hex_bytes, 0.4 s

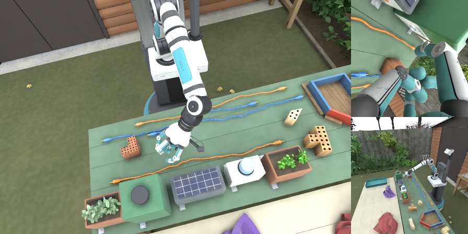R -121 842 292, -55 72 -42, -82 -56 12, 41, tips 0 30 96, 27 -9 146, 16 22 108, -17 24 147, 16 4 113. Base. Camera 1028, -9 88 47, 100 10 0

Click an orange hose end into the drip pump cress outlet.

7396F8956800800800BF4800800800800800800800800800800800800800800800800800800
